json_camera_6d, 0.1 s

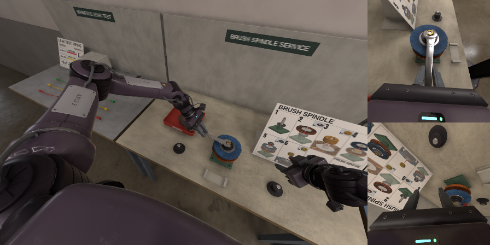R 390 155 527, 7 4 100, -87 49 4, 50. L 106 55 710, 58 73 35, -50 66 -55, 19. Base. Camera 712, 0 -64 -77
{"right": {"position": [0.390, 0.155, 0.527], "rotation": [0.487, 0.870, -0.071, -0.870, 0.491, 0.045], "gripper": 0.050}, "left": {"position": [0.106, 0.055, 0.710], "rotation": [0.642, -0.143, -0.753, -0.503, 0.663, -0.555], "gripper": 0.019}, "base": [0.000, 0.000, 0.000]}

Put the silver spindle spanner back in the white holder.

{"right": {"position": [0.389, 0.156, 0.525], "rotation": [0.489, 0.870, -0.069, -0.869, 0.492, 0.047], "gripper": 0.050}, "left": {"position": [0.094, 0.052, 0.701], "rotation": [0.643, -0.153, -0.751, -0.489, 0.672, -0.556], "gripper": 0.000}, "base": [0.000, 0.000, 0.000]}
